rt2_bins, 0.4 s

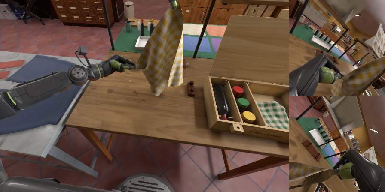R 534 -6 432, 20 -41 -89, 98 7 18, 0, tips 14 40 125, 16 52 126, 6 45 63, -10 43 56, -22 41 51. L 541 124 196, 7 -98 -18, -100 -7 0, 0, tips 13 -39 125, 17 -51 126, 6 -45 63, -10 -42 56, -22 -42 51. Base. Head 8 50. Camera 99 13 533, 63 9 -77, 14 -99 0

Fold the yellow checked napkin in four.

0 128 128 128 128 128 128 255 128 128 128 128 128 128 128 128 128 128 128 128 128 128 128 128 128 128 128 128 128 218 127 148 132 125 107 131 128 128 132 128 129 132 128 130 134 128 128 128 128 128
